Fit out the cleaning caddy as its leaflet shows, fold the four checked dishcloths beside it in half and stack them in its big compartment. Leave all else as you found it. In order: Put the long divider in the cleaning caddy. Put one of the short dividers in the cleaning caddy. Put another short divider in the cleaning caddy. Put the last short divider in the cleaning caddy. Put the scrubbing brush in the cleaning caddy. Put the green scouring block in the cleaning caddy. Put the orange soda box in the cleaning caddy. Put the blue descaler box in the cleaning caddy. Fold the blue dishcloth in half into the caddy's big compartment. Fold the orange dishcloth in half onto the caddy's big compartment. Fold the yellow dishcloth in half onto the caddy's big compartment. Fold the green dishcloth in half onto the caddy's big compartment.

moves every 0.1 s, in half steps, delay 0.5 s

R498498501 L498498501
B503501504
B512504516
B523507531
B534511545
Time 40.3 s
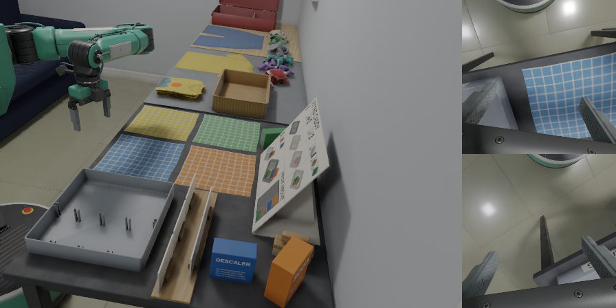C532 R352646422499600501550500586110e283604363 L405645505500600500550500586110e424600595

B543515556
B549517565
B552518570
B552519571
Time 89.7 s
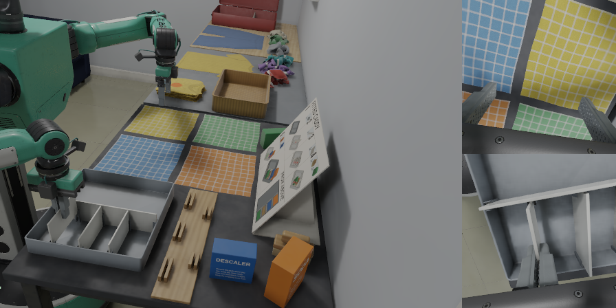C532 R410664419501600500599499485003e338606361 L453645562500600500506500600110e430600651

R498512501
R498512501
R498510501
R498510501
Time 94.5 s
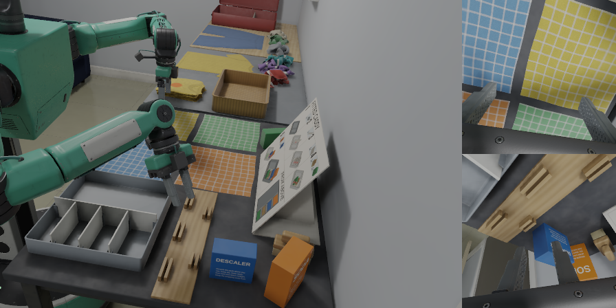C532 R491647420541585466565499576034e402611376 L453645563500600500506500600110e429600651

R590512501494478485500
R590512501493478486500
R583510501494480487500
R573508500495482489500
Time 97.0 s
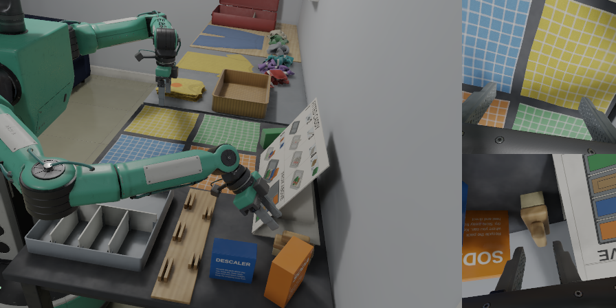C532 R544658419571567479529500596037e421619393 L453645562500600500506500600110e429600651

R504506499
R504506499500500500497
R506506498
R506506498
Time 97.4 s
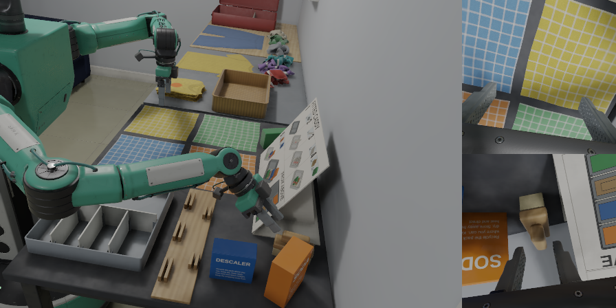C532 R546660419571567479529500596037e422620394 L453645563500600500506500600110e429600651

R504506499
R504506499
R506506498
R506506498
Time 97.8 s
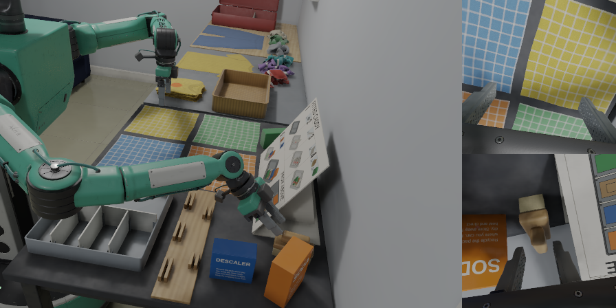C532 R547662418571567478529500596034e423621395 L453645563500600500506500600110e429600651

R504506499
R504506499
R504506499
R504506499
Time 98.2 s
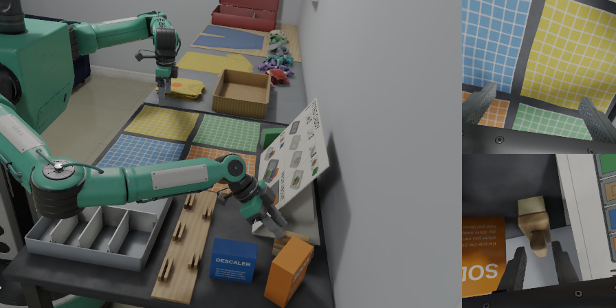C532 R549664418571567478529500596034e424621396 L453645563500600500506500600110e429600651

R505506497
R505506497
R504506499
R504506499
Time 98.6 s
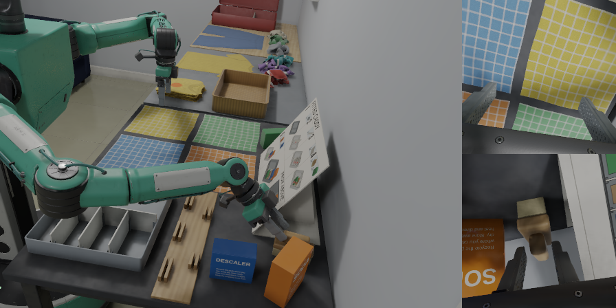C532 R550666417571567478529500596034e425622397 L453645563500600500506500600110e429600651

R504504499
R503504501
hold
hold
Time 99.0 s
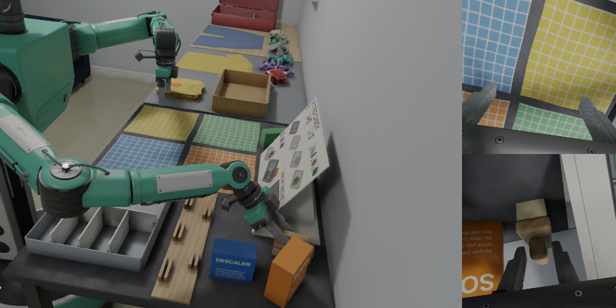C532 R552668417571567478529499596034e426623399 L453645562500600500506500600110e429600651

R499496498
hold
R498498501500500500494
hold
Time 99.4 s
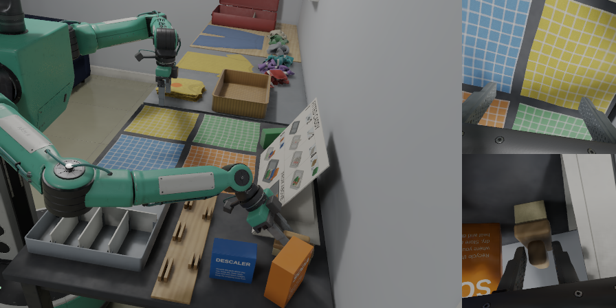C532 R553669417571567479529500596034e426624400 L453645563500600500506500600110e429600651

R497498499500500500494
hold
R498496501500500500494
hold
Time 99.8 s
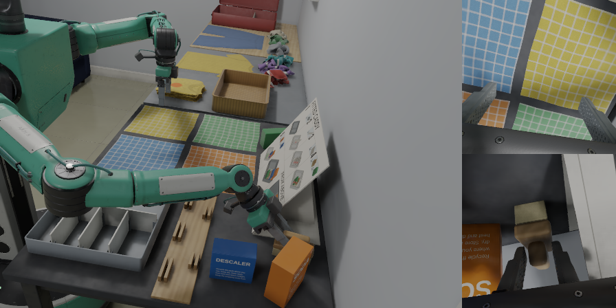C532 R553669416571567479529500596034e426624400 L453645563500600500506500600110e429600651

hold
hold
R497496499499500498494
R497494499
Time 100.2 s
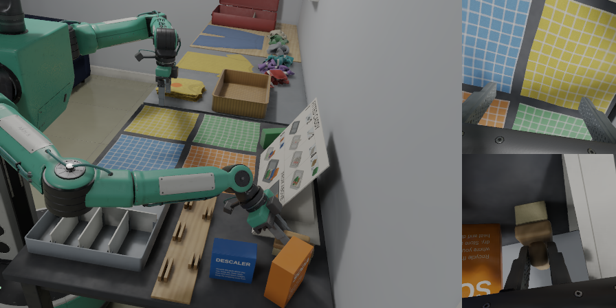C532 R553669416571567479529500596022e426624400 L453645562500600500506500600110e429600651

R496484501500500500500 L504500499
R496466501 L512500499501498497500
R496446501 L520500498501498494500
R494432502 L526502499501498494496
R494418502 L532502497501498494500
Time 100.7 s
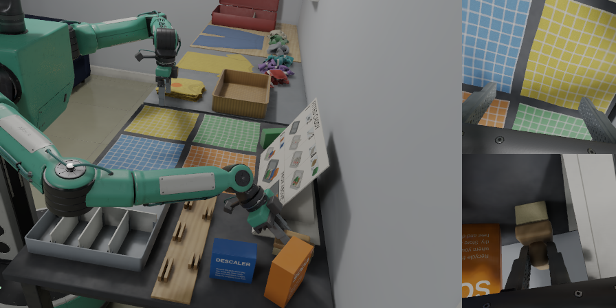C532 R553669416571567478529500596021e426623400 L453645563500600500506500600110e429600651

R491414501 L538502498500496493500
R473422504500504500500 L548504496500496490500
R451436507500510500500 L557506495501494487495
R431462509499514498500 L561506494501494487500e515500483
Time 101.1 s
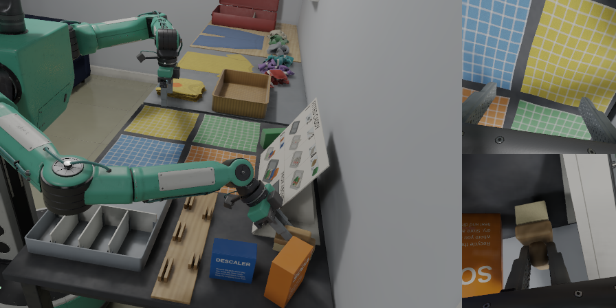C532 R553661416571567478529500596021e426619398 L457645562502600500505500600107e430600650

R416484509500516500500 L563504496501494487497e515496480
R410496511500518500500 L563504496501494487500e515498480
R409500512500518500500 L563504496501494487497
R410500514500518500500 L564504494501494487500
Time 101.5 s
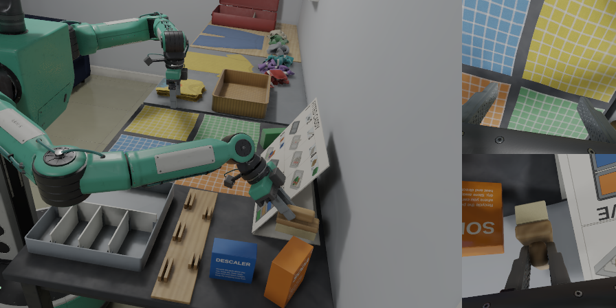C532 R547643417570567476532500595021e423612395 L469647561509600501501499600101e433601647

R410500514502518499500 L564504494501494487497
R411500513500518500500 L563504496501494487500
R410500511501520502500 L563504496501496487500
R409498512501520502500 L563504496501496487500
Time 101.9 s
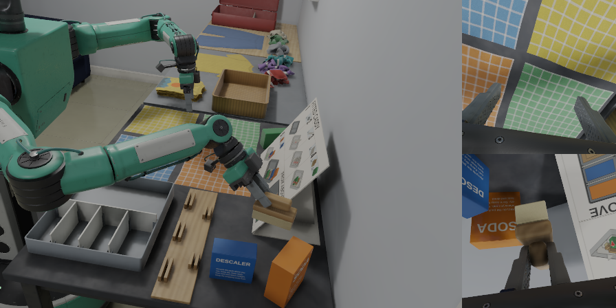C532 R529641420567566467544500590021e415611386 L483648560517598502496498600095e436600643

R409500512500518500500 L561504494501494487495e515498475
R409500509500520500500 L558504496501494487500
R411502505500526500500 L555502496501496487500
R412502500500530500500 L552504498500496490500
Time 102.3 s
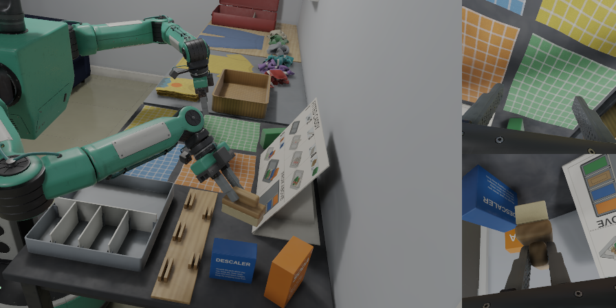C532 R512641422563566460554500584021e409611381 L495649559525597504492498600092e439602638

R414502496500532500500e496490498 L549504497500496490496e507506485
R413502494501534502500e498472497 L545502498500496490500
R413502494500534500500e499464498 L544502496500494490500e506504484
R413504494500534500500e498450501 L545502495500494490500
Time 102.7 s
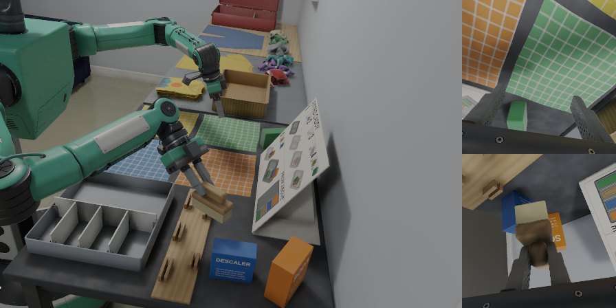C532 R493641424556567451566499575021e405611378 L509651558533594506488498599087e442602633

R414502496500534500500e498420504 L547500497502496492496
R412500495500534500500e497402509 L547502497502496492500
R411500494501536502500e495406513 L545502498500496490500
R412502493501536502500e493420515 L544500496500496490500
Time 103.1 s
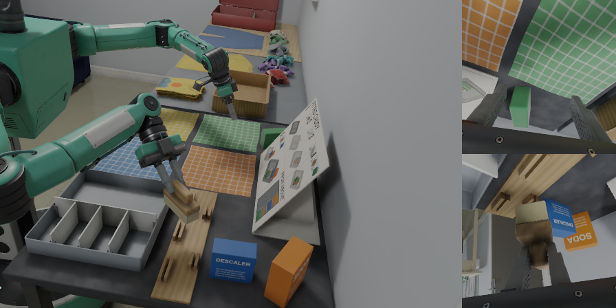C532 R475642423543567440582499558021e404607377 L520652557539592508485498599083e445603628

R411502494500536500500e493434515 L545502498500496490496
R412502495500534500500e493444515 L547502497500496490500
R413502497500534500500e492452513 L547502497500496490500
R411502498500536500500e491464508 L544502496500496490500
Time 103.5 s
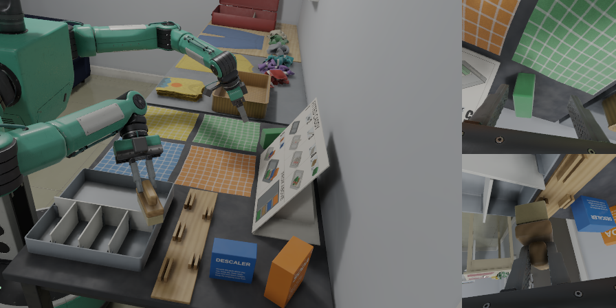C532 R454642422525567430594499533021e402589378 L532653556545589510481498598079e448603622

R414502499500534500500e490472507 L540502499502496489496
R428506498500530500500e492482503 L538500498502496492500
R443510498501524502500e494498499 L533500499500496493500
R466520499501514502500 L530500498500498493500
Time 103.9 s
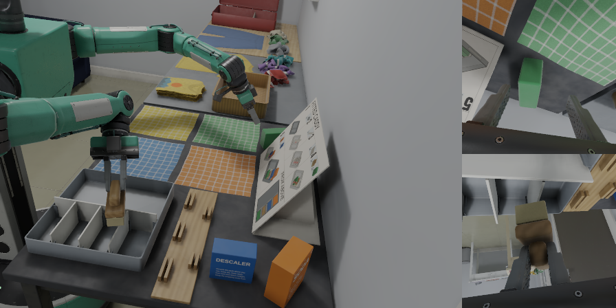C532 R438643421509567426599499512021e399576380 L541654556550586512478499598075e450604616

R484524501 L525500497
R494516502 L514498500501500497500
hold
R497498502
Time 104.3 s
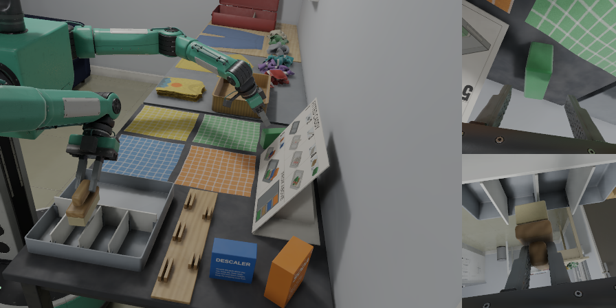C532 R422644420492567426599499489021e397573380 L550655555554583514475500597071e452605610

hold
hold
hold
R499498503 L497498502
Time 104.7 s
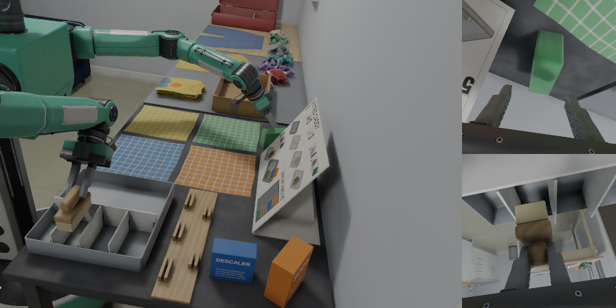C532 R419649420489567427599500485021e398574380 L555655554557581515475500597071e452606607

L497496502
L497496502
hold
hold
hold
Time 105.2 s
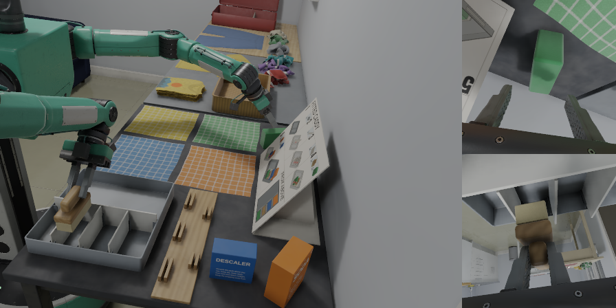C532 R419649420489567427599500485021e398574380 L554655554557581515475500597071e452606607

R497500502
R498504504
R499506503
R500508500
R498508501
R498508501
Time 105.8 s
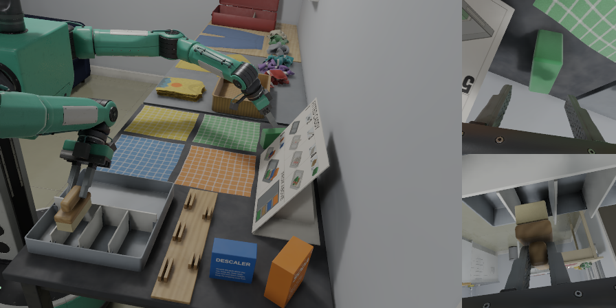C532 R418649420489567427599500485021e398574380 L554655555557581515475500597071e452606607

R498508501
R498510501
R499510503
R499508503
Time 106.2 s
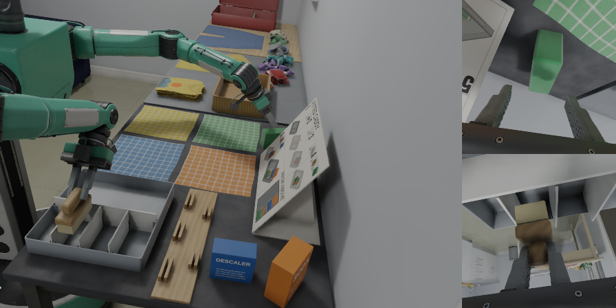C532 R419651420489567427599500485021e399576381 L554655555557581515475500597071e452606607

R497508502
R497508502
R498510501
R498510501
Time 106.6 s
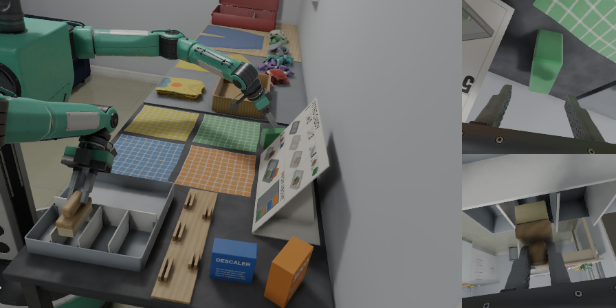C532 R419653420489567427599500485021e400577381 L554655555557581515475500597071e452606607

R498510501
R498508501
R497508502
R497508502
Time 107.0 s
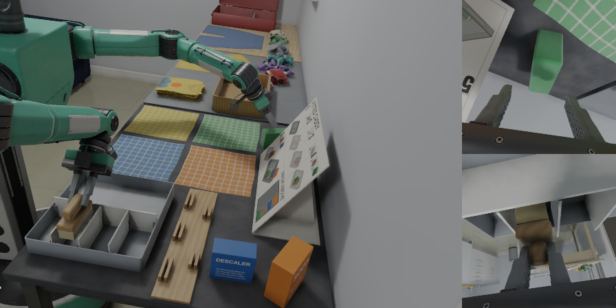C532 R419656420489567427599500485021e401578381 L554655555557581515475500597071e452606607

R498510501
R498510501e510500508
R498508501
R499508503
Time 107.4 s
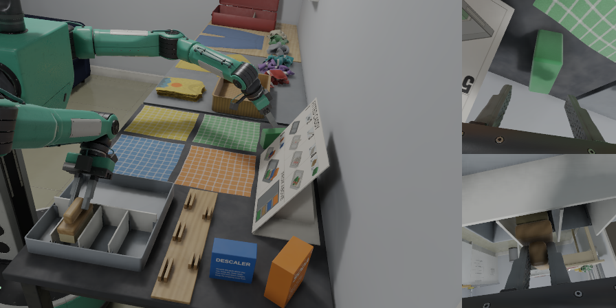C532 R419659420489567427599500485021e402579381 L554655555557581515475500597071e452606607

R498510501
R498508501
R498508501
R497508502
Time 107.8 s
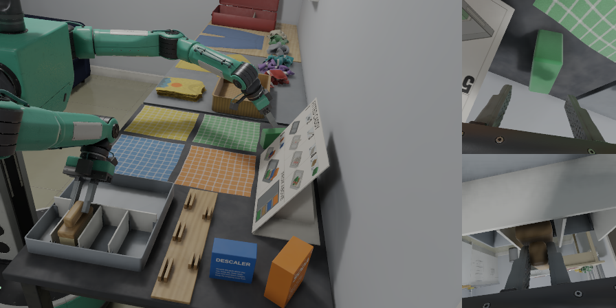C532 R419661420489567427599500485021e404580382 L554655555557581515475500597071e452606607

R497510502
R499510503
R499508503
R498508501
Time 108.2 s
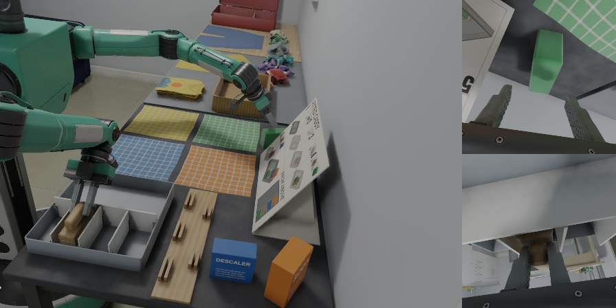C532 R419663420489567427599500485021e405581382 L554655555557581515475500597071e452606607

R498510501
R498510501
R498508501
R498508501
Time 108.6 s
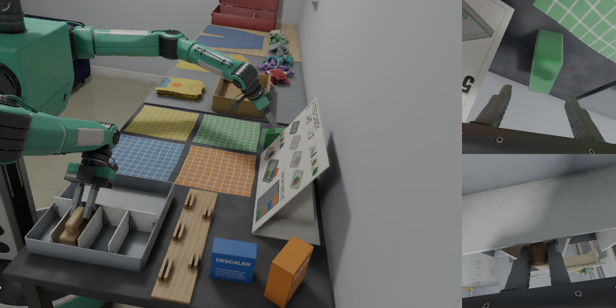C532 R419666420489567427599500485021e406582383 L554655555557581515475500597071e452606607

R498498501
hold
hold
hold
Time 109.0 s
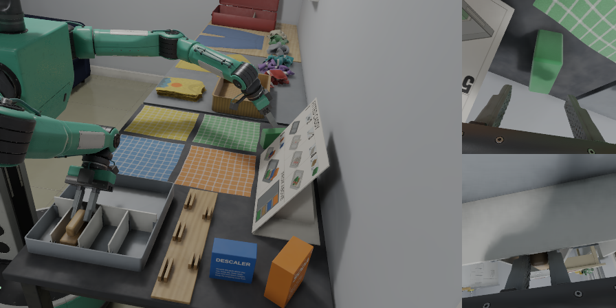C532 R419668420489567427599500485021e407584383 L554655555557581515475500597071e452606607

hold
hold
hold
hold
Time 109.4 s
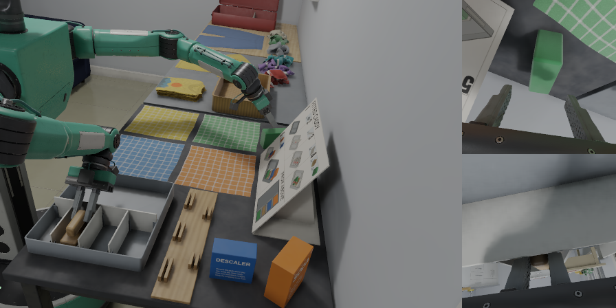C532 R419668420489567427599500485021e407584383 L554655555557581515475500597071e452606607

R497498502500500500510
R497498502500500500507
R498498501
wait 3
R499484506 L499502503
R498466508 L502506503500500500497
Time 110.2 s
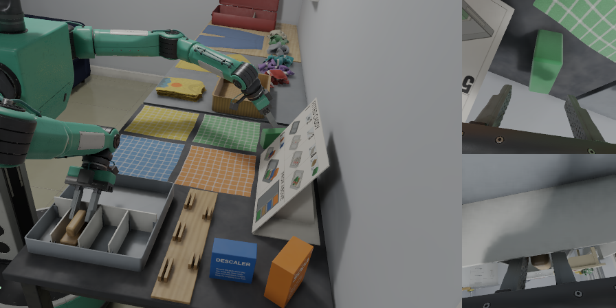C532 R419668420489567427599500485028e407584383 L554655555557581515475500597071e452606607

R499448513 L505512504
R504436512500500500503 L508516504
R519434506506504498500 L509518506500498500500
R535440495514506495506 L509518506
R554454482523508494500 L506514505
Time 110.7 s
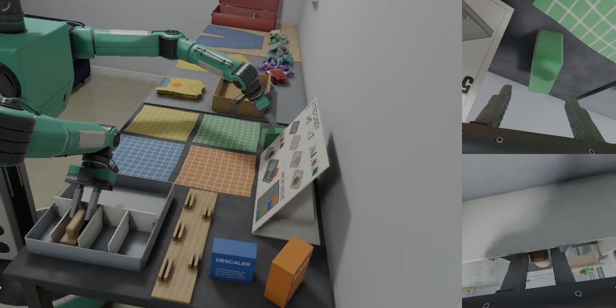C532 R419664421489567427599500485028e406582383 L555656555557581515475500597068e452606607

R564468473527510493505e447500469 L505510504499500498497
R570474468529510492500 L505508504
R572476470529510492505 L505510504
R573476472529510492500 L505510504
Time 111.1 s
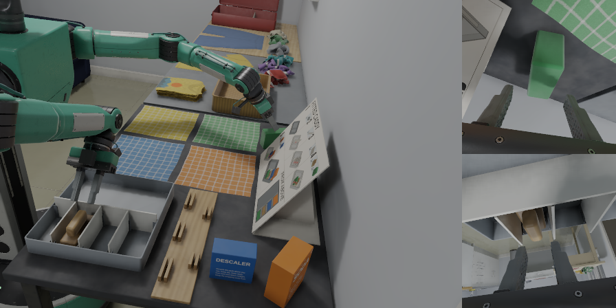C532 R423652422489571431599499483037e399577380 L557660556556581516474500597068e453609605

R573476472529510492505 L505510504
R574478470528512491500 L503508505
R576480472525512490506e508500504 L503508505
R577484474520514491500e517492510 L503508505
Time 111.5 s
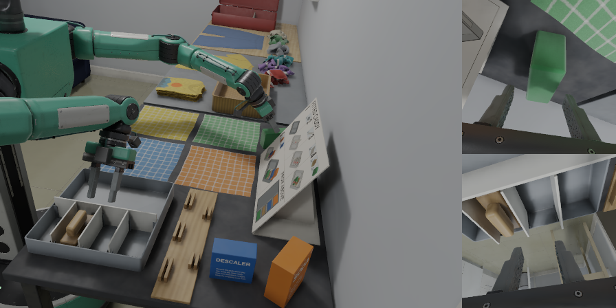C532 R438646416488585449597499475047e389578374 L559663556557581515474500596065e453610604

R578486475518516490505 L503510505500500500497
R581488476518518490500 L503508505
R581488476518518490505 L505508504
R581488476516516489500 L503508505
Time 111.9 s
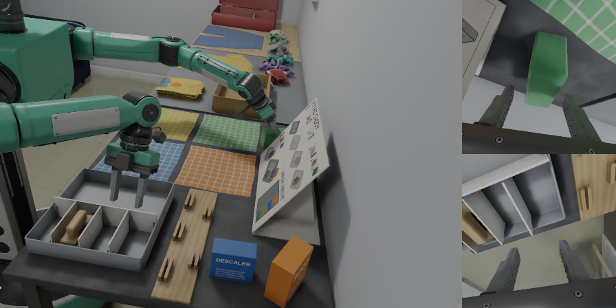C532 R455642409489595469594500466058e386580372 L560665557557581515474500597065e453612603

R579488477516516489505 L503508505
R573488479515516490500 L502508503
R565492482513514491500e539500524 L501508502
R551492486512512492500 L502504503
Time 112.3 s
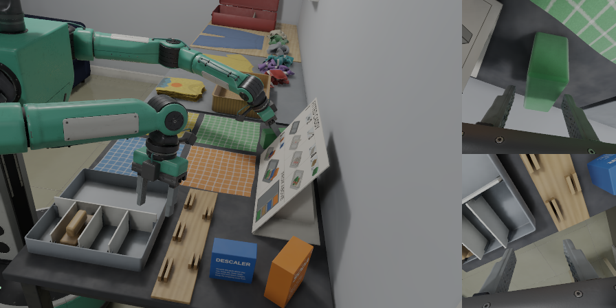C532 R475639402493599486588499452068e392580375 L562668557557581515474500597062e453613601

R535492491508508494500 L501502504
R515494497
R503498501499502498503
hold
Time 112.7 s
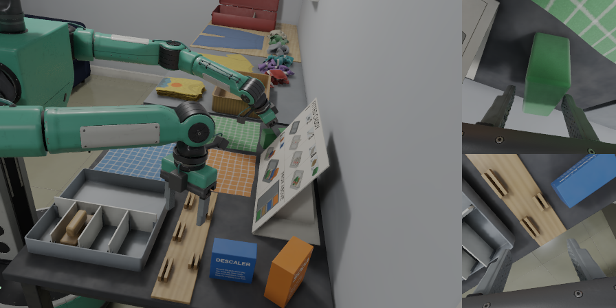C532 R489638397498600496583500444073e400581379 L563670558557581515474500597062e453614600

R497498502500500500500
hold
hold
hold
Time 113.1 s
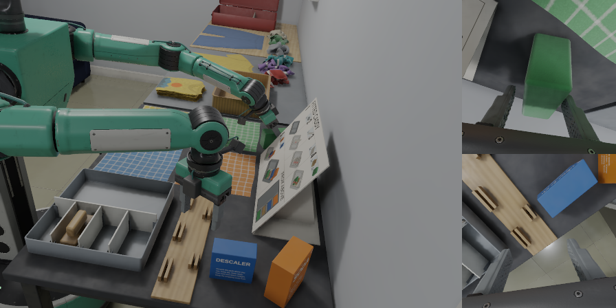C532 R494637396500600500580500440076e402581381 L563670558557581515474500597062e453615600

hold
hold
R497494502 L497496502
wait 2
L497498502
hold
L497498502500500500497
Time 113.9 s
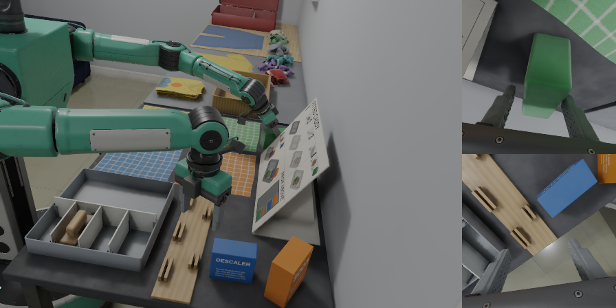C532 R494637396500600500580500440076e402581381 L563670558557581515474500597062e454615600

hold
L497498502500500500497
hold
L497498502500500500497
hold
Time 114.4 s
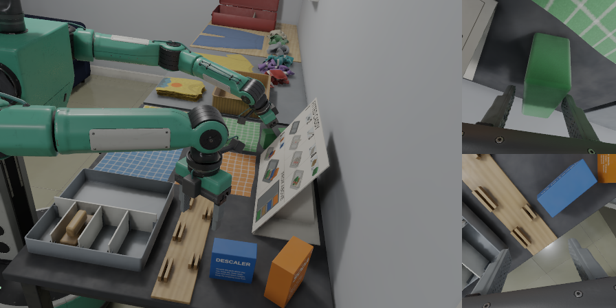C532 R494637396500600500580500440076e402581381 L563670558557581515474500597059e453615600

L498498501500500500497
hold
L497498502499500498497
L497498502
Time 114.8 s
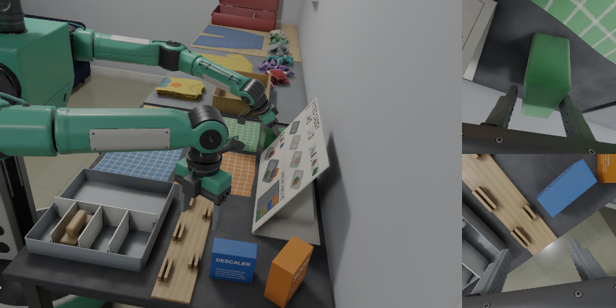C532 R494637396500600500580500440076e402581381 L563670558556581516474500597053e453615600

L497498502500500500497
hold
L498498501500500500497
hold
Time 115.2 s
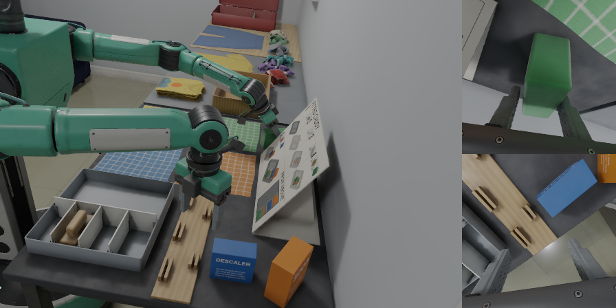C532 R494637396500600500580500440076e402581381 L563670558557581515474500597047e453615600

hold
hold
L494480502
L492462503
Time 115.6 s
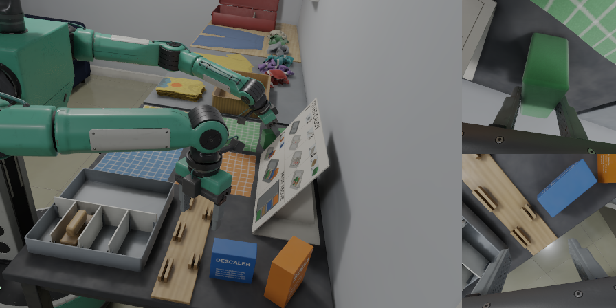C532 R494637396500600500580500440076e402581381 L563670558557581516474500597044e453615600

L491440501e501466502
L487426499
R497498502 L482410498
L473412492500502500500
L454436476500514500500
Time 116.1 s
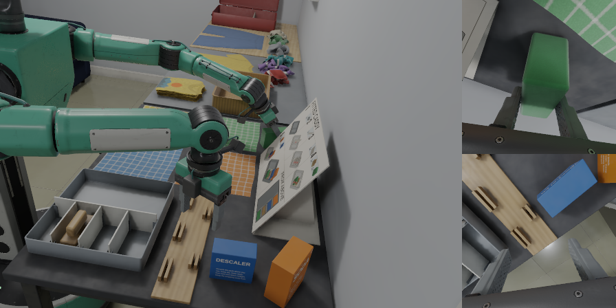C532 R494637396500600500580500440076e402581381 L562666558557581516474500596044e453613601

L436468459500526500500
L423488449500532500500e487490545
L417494443500534500500
L414498443498534501500
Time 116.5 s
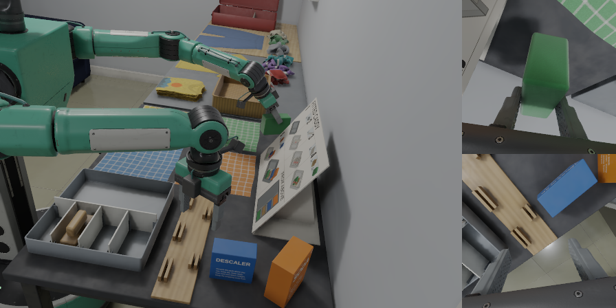C532 R494637396500600500580500440076e402581381 L559649557557581515474500597044e453604605

L414500443499532503500
L414500443501532502500
L413500441500534500500e494500516
L413500441498534501500e495498513
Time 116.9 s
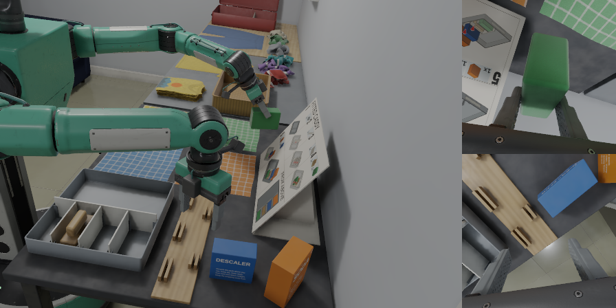C532 R494637396500600500580500440076e402581381 L542644544559580501499500600044e450601615

L412498444499534503500
L411500442500534500500
L413498441500534500500
L412498444500532500500
